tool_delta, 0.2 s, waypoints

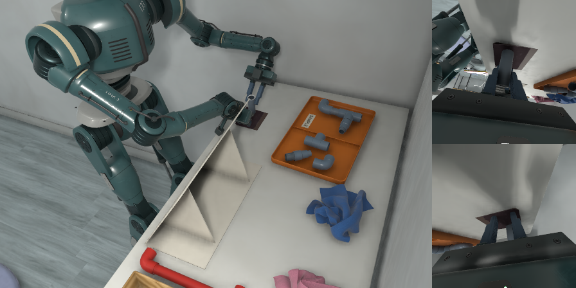R 41 929 1166, 31 80 52, -86 0 51, 28. L 76 882 1235, -37 75 -55, 85 3 -53, 26. Base. Camera 1726, -5 66 75, 100 7 0

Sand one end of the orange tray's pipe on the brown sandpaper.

R508500508500502500500 L489501486499499501475
